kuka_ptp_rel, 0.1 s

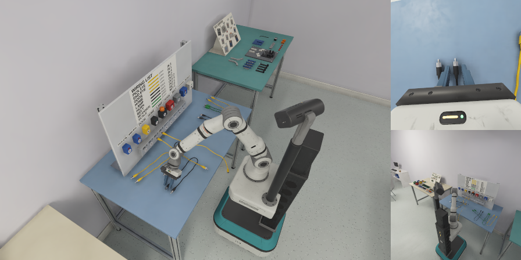R joints -35 27 109 43 33 -85, 480 390 21, 3 47 -88, 100 -7 0, 27. Torso joints 349. Base. Camera -20 948 1254, 34 -60 -72, -87 -49 0

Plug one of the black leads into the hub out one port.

PTP_REL {A1 0.00, A2 0.05, A3 0.01, A4 0.06, A5 -0.04, A6 -0.07}
